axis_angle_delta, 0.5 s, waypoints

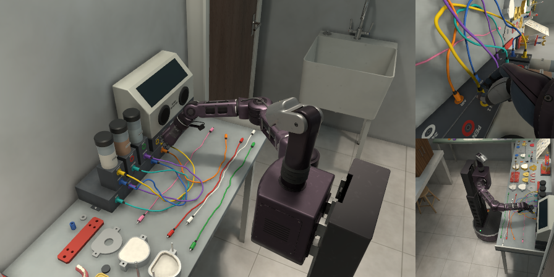R 640 -230 107, 64 -14 -75, -9 96 -26, 2, tips 14 29 104, 15 50 106, 6 38 52, -8 36 47, -18 35 43. Base. Camera -82 630 1012, 41 -67 -62, -85 -52 0

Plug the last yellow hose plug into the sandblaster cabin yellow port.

position: 1.0 0.0 0.2; gripper: 0.0; thumb: 0.2 1.4 -0.5; index: 0.1 -1.5 -0.6; middle: 0.0 0.0 0.1; ring: 0.0 0.0 0.0; little: 0.0 0.0 0.0
base: 0.0 0.0 0.0
